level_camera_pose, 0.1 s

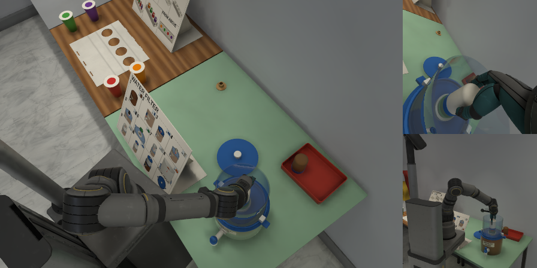R 55 951 333, 0 100 0, 61 0 80, 43, tips 12 12 104, 18 67 106, 3 67 106. Base. Camera 1199, -6 87 49, 100 7 0
R514738333500600500561500580043t500500500i500500500m500500500 B500500500

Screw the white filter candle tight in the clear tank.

R514738333500600500589500546028t501518497i499488499m500493499
